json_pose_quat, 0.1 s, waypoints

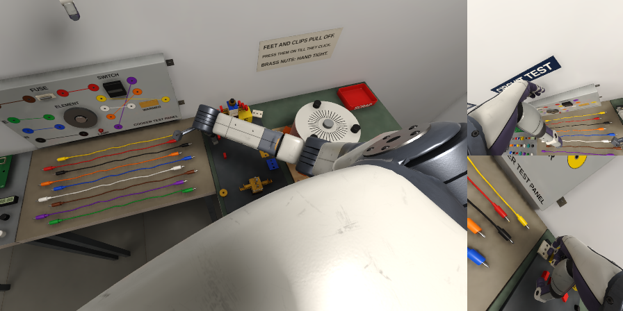R 563 -245 814, -13 -18 -97, 97 -21 -9, 34, tips 15 13 110, 15 81 111, 6 43 74, -10 40 66, -21 39 60. L 624 -35 1322, 0 0 -100, -100 0 0, 96, tips 15 12 123, 21 -106 124, 4 -106 125, -13 -107 122, -28 -104 102. Base. Head -34 60. Camera 105 -37 1522, 41 -28 -87, -56 -83 0
{"right": {"position": [0.563, -0.245, 0.814], "rotation": [0.032, 0.771, 0.627, -0.108], "gripper": 0.034, "thumb": [0.015, 0.013, 0.110], "index": [0.015, 0.081, 0.111], "middle": [0.006, 0.043, 0.074], "ring": [-0.010, 0.040, 0.066], "little": [-0.021, 0.039, 0.060]}, "left": {"position": [0.624, -0.035, 1.322], "rotation": [0.000, -0.707, 0.707, 0.000], "gripper": 0.096, "thumb": [0.015, 0.012, 0.123], "index": [0.021, -0.106, 0.124], "middle": [0.004, -0.106, 0.125], "ring": [-0.013, -0.107, 0.122], "little": [-0.028, -0.104, 0.102]}, "base": [0.000, 0.000, 0.000], "head": [-0.594, 1.052]}

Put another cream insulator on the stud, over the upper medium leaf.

{"right": {"rotation": [0.031, 0.771, 0.628, -0.106], "gripper": 0.035, "middle": [0.006, 0.044, 0.073]}, "head": [-0.596, 1.050]}
